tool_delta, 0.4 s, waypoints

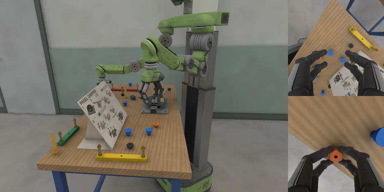R -385 549 1582, 0 100 0, 62 1 -79, 13, tips 19 -14 145, 18 15 145, -18 13 145, -18 -14 145. L 29 311 842, 0 100 0, -84 0 -54, 46, tips 18 31 146, 18 -31 146, -18 -31 146, -18 31 146. Base. Camera 572, -1 33 94, 100 2 0

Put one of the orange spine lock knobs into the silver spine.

R500503475500500497487t499514494i500478490m500480491r500522490 L500500500500500500501t500500500i500501500m500501500r500499500 B500500500
